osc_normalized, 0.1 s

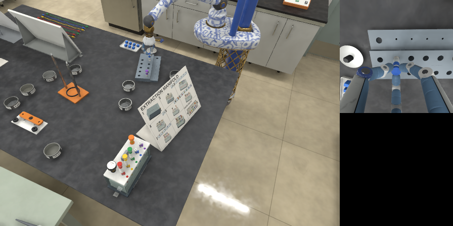R 552 367 895, 1 0 -100, 50 87 1, 15, tips 0 -15 146, 12 8 146, -14 8 146. Base. Camera 339 1744 1924, 2 -63 -78, -100 -7 4

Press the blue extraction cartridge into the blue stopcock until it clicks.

[0.003, -0.002, 0.080, 0.000, 0.000, 0.000, 1.00, 0.000, 0.000, 0.000, 0.000, 0.000, 0.000, 0.000, 0.000, 0.000, 0.000, 0.000, 0.000]
